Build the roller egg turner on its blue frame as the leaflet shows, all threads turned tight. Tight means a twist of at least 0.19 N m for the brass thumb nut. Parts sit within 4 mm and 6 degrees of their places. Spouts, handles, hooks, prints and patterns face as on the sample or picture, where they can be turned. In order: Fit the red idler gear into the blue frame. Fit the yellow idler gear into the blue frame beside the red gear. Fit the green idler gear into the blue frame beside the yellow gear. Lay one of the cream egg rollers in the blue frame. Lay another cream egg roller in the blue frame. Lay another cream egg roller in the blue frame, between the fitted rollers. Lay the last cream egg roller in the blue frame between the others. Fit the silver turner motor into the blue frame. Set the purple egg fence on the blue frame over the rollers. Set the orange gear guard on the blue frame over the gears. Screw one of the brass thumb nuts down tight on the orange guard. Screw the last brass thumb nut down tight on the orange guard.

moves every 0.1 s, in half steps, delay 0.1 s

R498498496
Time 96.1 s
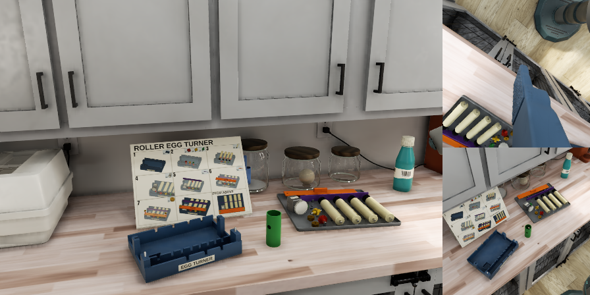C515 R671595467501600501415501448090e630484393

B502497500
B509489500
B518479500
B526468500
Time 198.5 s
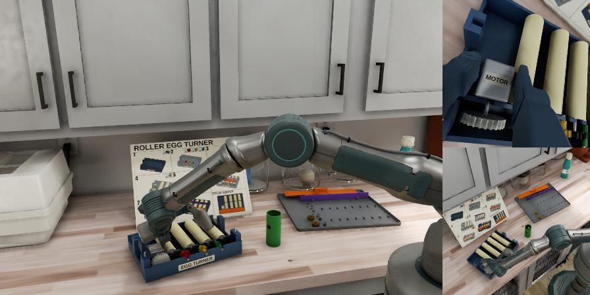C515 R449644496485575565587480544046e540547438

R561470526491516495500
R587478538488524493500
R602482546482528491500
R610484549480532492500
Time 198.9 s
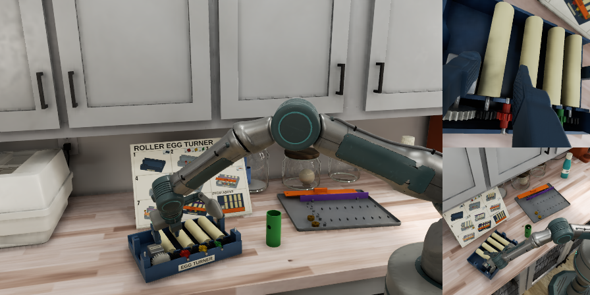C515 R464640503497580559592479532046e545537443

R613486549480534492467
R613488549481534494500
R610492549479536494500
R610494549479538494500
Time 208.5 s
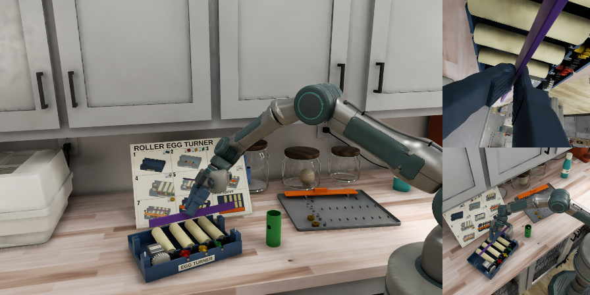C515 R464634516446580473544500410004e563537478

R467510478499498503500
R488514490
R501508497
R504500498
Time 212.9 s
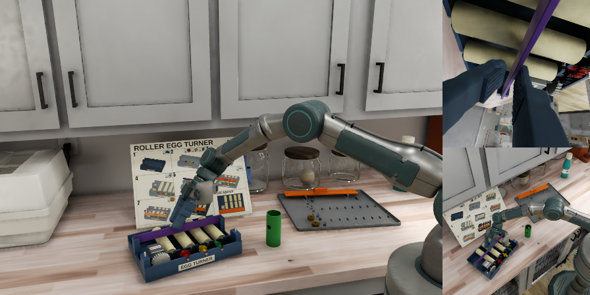C515 R458641512447579470546497411015e560545479

R552472533488526493500
R576492550481540489500
R590500561477548489500
R596500565476550487500
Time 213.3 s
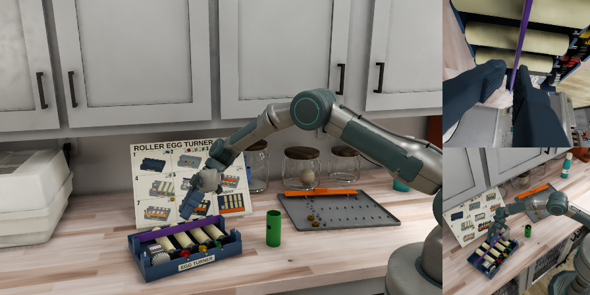C515 R467635518446579473530488405015e566537481

R598502564474552488500
R598502564474552488504
R598502564473552491500
R597502566473552491500
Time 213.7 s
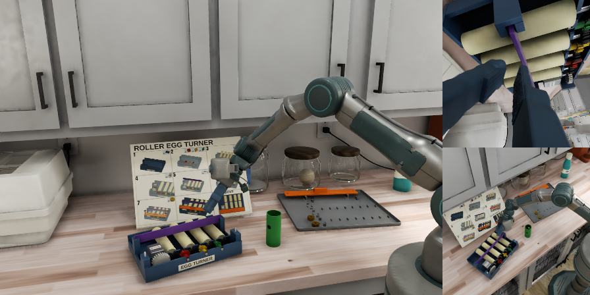C515 R489636533442579480487467407018e579529487

R597504566473552491500
R597506566473550491500
R597506566472552493500
R595504567472552493500
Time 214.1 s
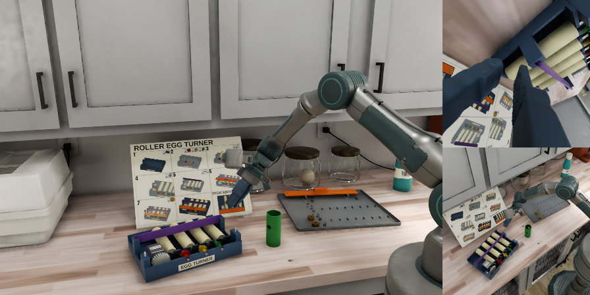C515 R509637547440579486453451426019e590527493

R594504565471552496500
R594506565471552496500
R594508565471552496500
R593506568472552498500
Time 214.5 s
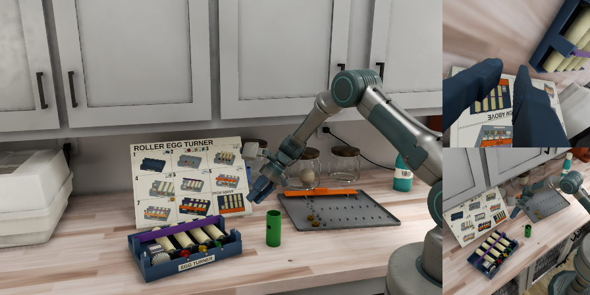C515 R529639561438578492430440461019e601527499

R591506569470552499500
R591508569470552499500
R591508569470550501500
R590504570470550501500
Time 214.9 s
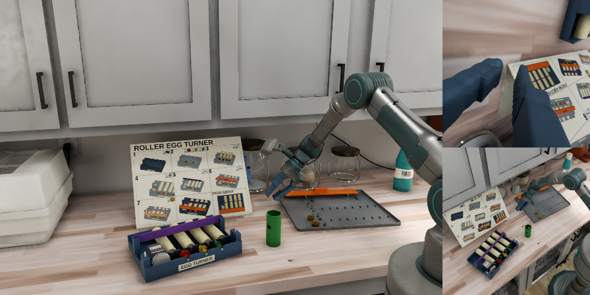C515 R548641575436577499423436503019e612531505

R590504570470552501500
R588502571470552503500
R588504571470552506500
R589502572470550506500
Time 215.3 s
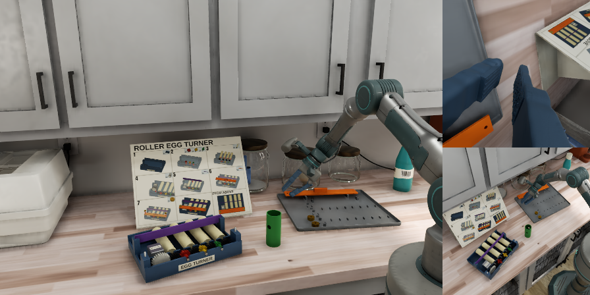C515 R567642590434575505434439544019e623538511

R589502572470550506500
R586498572468550507500
R584498572469550509500
R584498572469550509500
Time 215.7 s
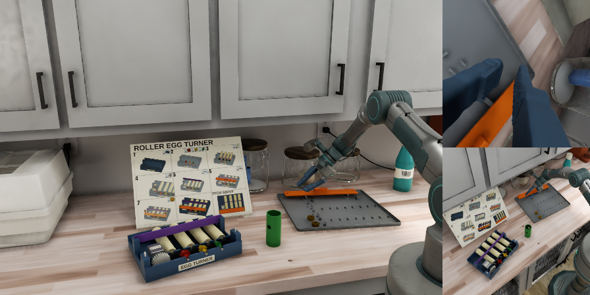C515 R584643604433574511455449573019e631545515

R580498568471548510500
R568502558476540510500
R551510546479532508500
R532518529487520504500
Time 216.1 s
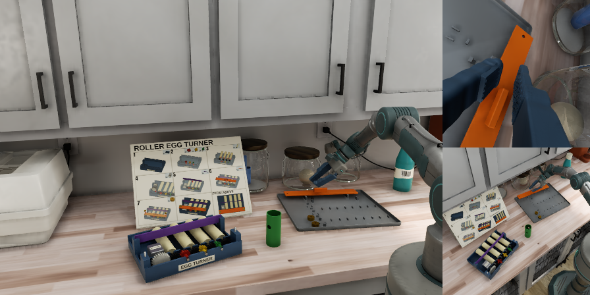C515 R602644619432572517489467594019e641563520

R515522513495510503500
R504516500
hold
hold
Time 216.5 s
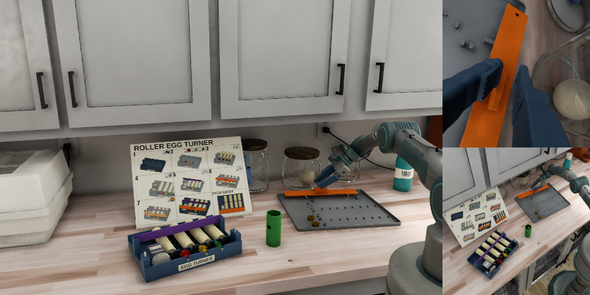C515 R605648623432571519496471596019e643569520

hold
hold
hold
R496496493
R494496492
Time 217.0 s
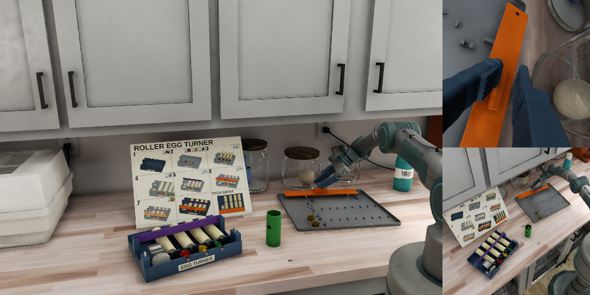C515 R605648623432571519496471595019e642569520

hold
hold
hold
R500504496
R500512496500502500500
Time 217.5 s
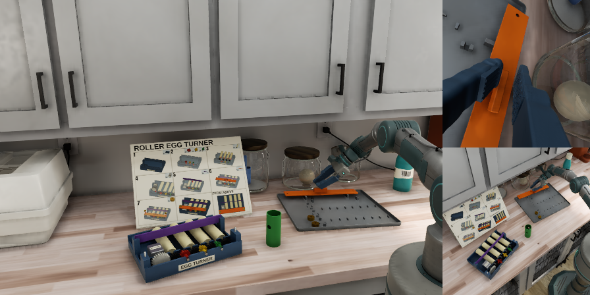C515 R605648622432571519496471595019e642569520

R499520494
R499522494
R500520491
R500512491502500499500
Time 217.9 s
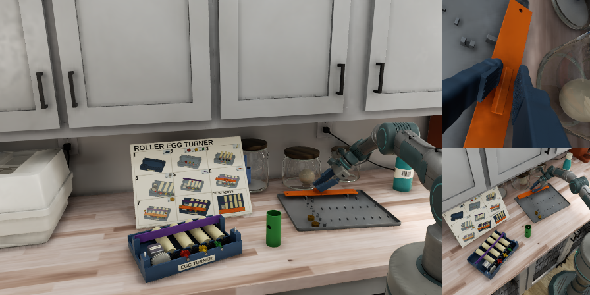C515 R605652622432571519497471596019e642571521

hold
hold
R499500494
R499500494500500500481
R499498494
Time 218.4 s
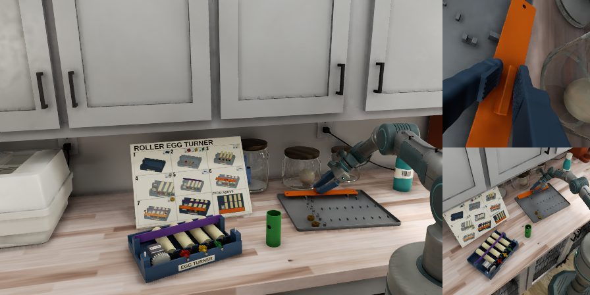C515 R605654622433571520496470595019e642571521

hold
hold
hold
hold
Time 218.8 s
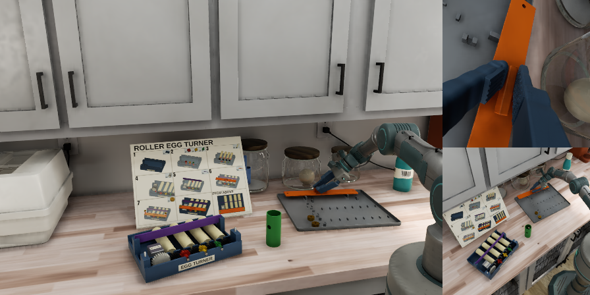C515 R605654622433571520497470595012e642571521

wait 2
R499492494
R499484494
R496462493
R489446486500498500500
R472438469
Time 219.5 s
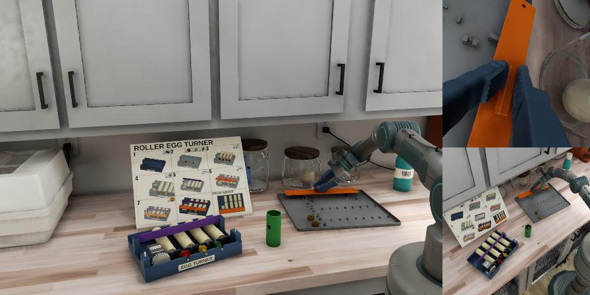C515 R605650621433571520497470595012e642565520

R454442451499496498500
R440450436499494498500
R430458425499492498500
R426464421500492500500
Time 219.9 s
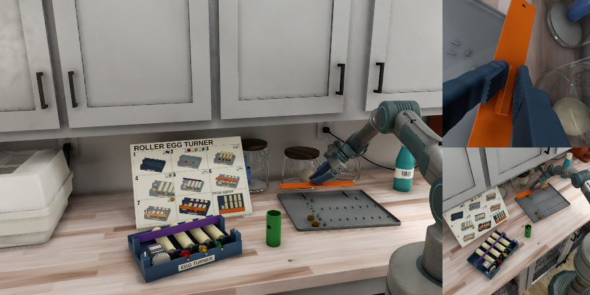C515 R594640611433572518494470595012e636545515

R423462420500492500500
R423464420498492501500
R423466420497490499500
R423468420499490498500
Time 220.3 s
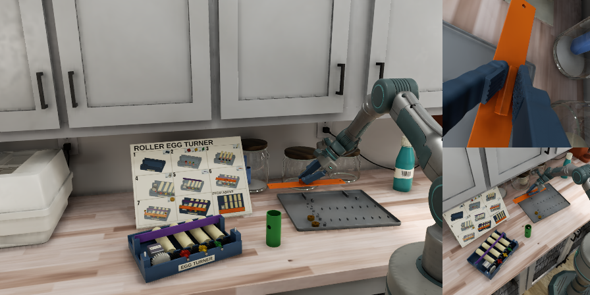C515 R578633596432572514489470595012e627530507

R422470418500492500500
R422470418500492500500
R422472418498492501500
R420474419500492500500
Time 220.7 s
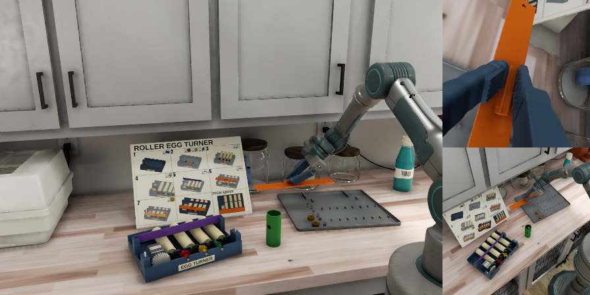C515 R562627580432572511483470594012e619519499

R420480419500492500500
R422482418500492500500
R422482418498492501500
R421484416498490501500
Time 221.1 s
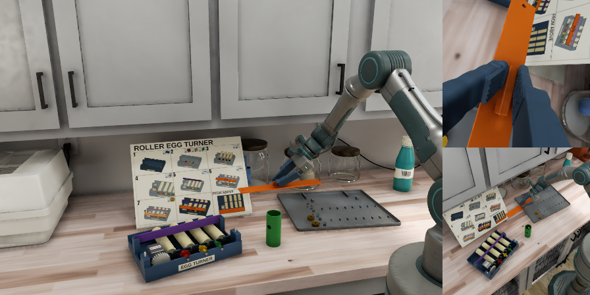C515 R545624564431572507479470593012e611512490

R419488417500490500500
R420492419500492500500
R422492418500492500500
R421494416498492501500
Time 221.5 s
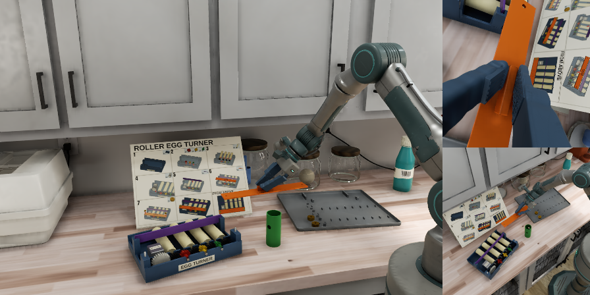C515 R531622550431572503474470592012e604509485

R421498416500492500500
R422502418500492500500
R423504420501492502500
R423506420499492503500
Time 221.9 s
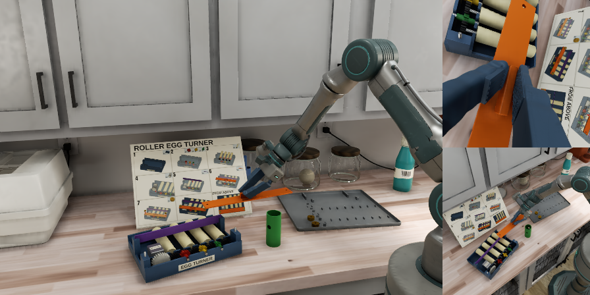C515 R511622531431572499468471590012e593507476

R423508420498492501500
R423508420498492501500
R425510419501492502500
R425512419501492502500
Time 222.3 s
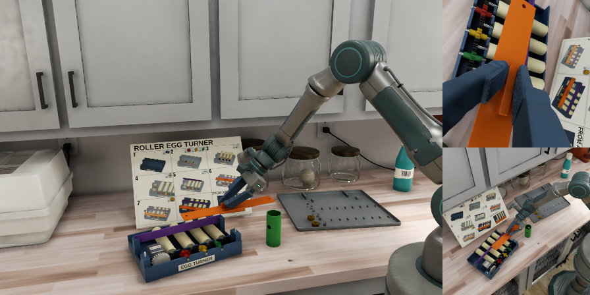C515 R497624517431572495464471589012e586508472

R425514419500494500500
R426514421498494501500
R428514426499492503500
R440518436
